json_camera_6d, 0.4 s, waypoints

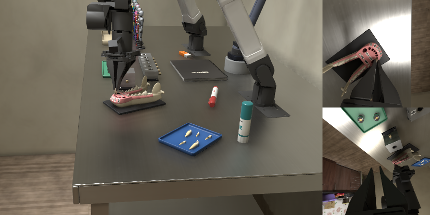R -154 -242 1249, -13 97 -20, 98 10 -16, 15. L -121 -58 1062, -5 97 25, -98 -10 19, 4. Camera 425, 4 -92 -39
{"right": {"position": [-0.154, -0.242, 1.249], "rotation": [0.133, 0.213, 0.968, 0.982, 0.103, -0.157], "gripper": 0.015}, "left": {"position": [-0.121, -0.058, 1.062], "rotation": [-0.206, 0.232, -0.951, -0.977, -0.102, 0.186], "gripper": 0.004}}

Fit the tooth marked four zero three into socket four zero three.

{"right": {"position": [-0.154, -0.242, 1.249], "rotation": [0.133, 0.211, 0.968, 0.982, 0.102, -0.157], "gripper": 0.015}, "left": {"position": [-0.122, -0.057, 1.059], "rotation": [-0.084, 0.383, -0.920, -0.996, -0.060, 0.066], "gripper": 0.002}}
